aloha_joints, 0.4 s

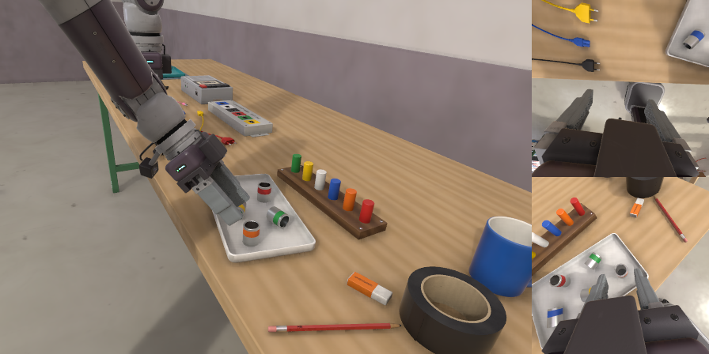R joints -43 38 50 58 -69 43 129, 511 38 71, 58 -33 -75, -49 -87 0, 48. L joints 25 27 19 100 0 34 -25, 415 354 146, 0 0 -100, 0 -100 0, 94. Torso joints 777. Camera 358 -425 369, 36 82 -45, 93 -37 7
[0.433, 0.472, 0.329, 1.752, 0.000, 0.589, -0.434, 1.00, -0.748, 0.669, 0.865, 1.020, -1.197, 0.743, 2.244, 0.51, 0.777]

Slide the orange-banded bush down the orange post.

[0.433, 0.471, 0.329, 1.753, 0.001, 0.588, -0.435, 1.00, -0.715, 0.781, 0.862, 0.933, -1.241, 0.731, 2.269, 0.51, 0.777]
